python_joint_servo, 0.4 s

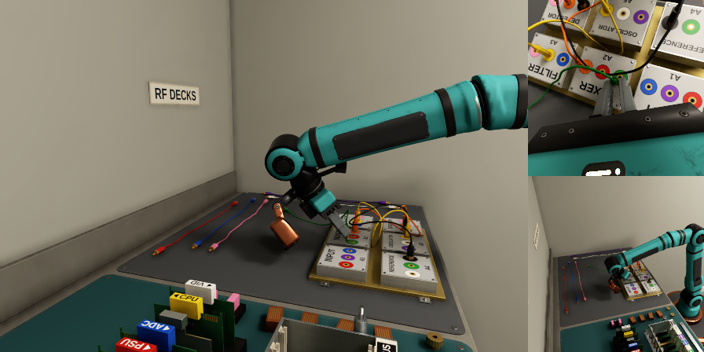R joints -3 9 98 -18 107 -28, 618 -34 63, -53 -32 -79, -52 86 0, 12. Base. Camera 520 740 342, 35 -92 -19, -93 -35 -1
arm.servo_j([-0.055, 0.152, 1.714, -0.306, 1.863, -0.485])
arm.gripper.move(0.012)
base.move(0.000, 0.000, 0.000)

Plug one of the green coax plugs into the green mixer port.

arm.servo_j([-0.057, 0.137, 1.731, -0.305, 1.857, -0.482])
arm.gripper.move(0.000)
